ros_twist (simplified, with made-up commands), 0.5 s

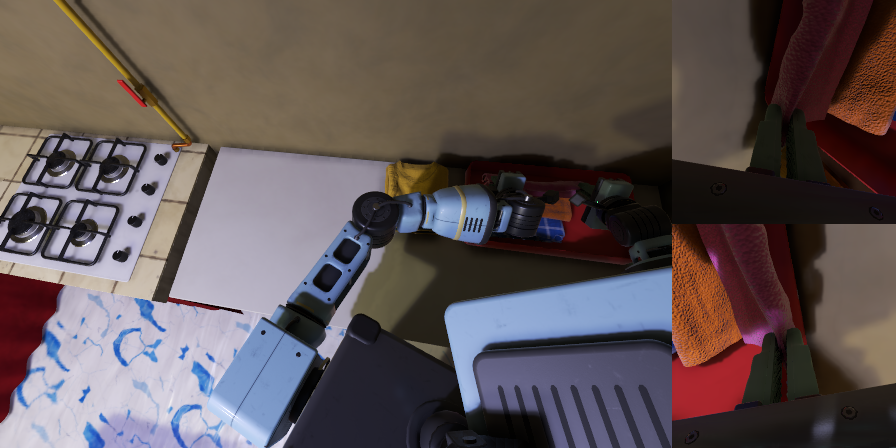R 771 -182 121, 69 26 -67, 63 23 74, 7. L 696 21 123, 70 26 -67, -63 -23 -74, 6. Base. Camera 180 132 898, 26 26 -93, 48 -87 -11

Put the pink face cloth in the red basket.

right_twist: {linear: {x: -0.040, y: -0.016, z: -0.038}, angular: {x: -0.02, y: 0.04, z: -0.01}}
right_gripper: {position: 0.004}
left_twist: {linear: {x: -0.041, y: -0.014, z: -0.039}, angular: {x: -0.03, y: 0.05, z: -0.01}}
left_gripper: {position: 0.005}
cmd_vel: {linear: {x: 0.000, y: 0.000}, angular: {z: 0.000}}
